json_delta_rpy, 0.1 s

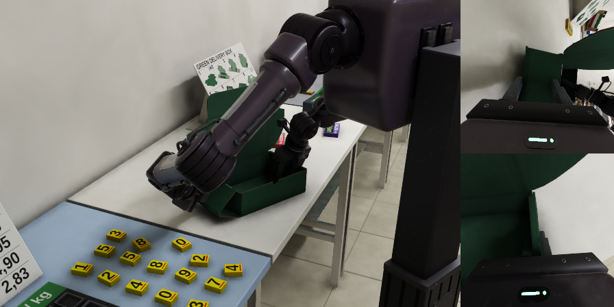R 466 -104 23, 41 -2 -91, -4 -100 0, 9. L 462 204 57, 40 -72 -56, -1 -62 79, 60. Base. Camera -627 982 783, 71 -57 -41, -62 -78 0

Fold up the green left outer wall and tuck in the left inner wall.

{"right": {"grip": 0.00}, "left": {"position": {"x": -0.3, "y": -8.9, "z": 8.0}, "rotation": {"roll": 4.0, "pitch": 0.1, "yaw": -0.2}, "grip": 0.54}}
